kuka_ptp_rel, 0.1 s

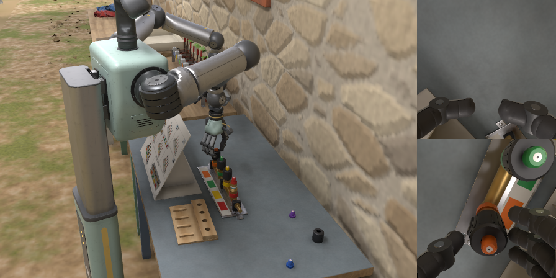R joints 102 -11 -123 93 -55 10 -3, 424 91 115, 0 -2 -100, -96 -29 1, 43, tips 0 -31 145, 23 30 147, 0 30 147, -23 29 147. L joints 112 47 -128 93 -67 13 -96, 560 345 198, 1 0 -100, 63 -77 1, 20, tips 0 20 129, 23 -102 129, 0 -18 130, -23 -102 129. Torso joints 855. Base. Camera -346 -1374 1006, 40 80 -45, 89 -45 0

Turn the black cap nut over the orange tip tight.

R: PTP_REL {A1 0.23, A2 -0.13, A3 -0.27, A4 0.00, A5 0.39, A6 0.27, A7 -11.63}
R: GRIP(43.7)
L: GRIP(20.2)
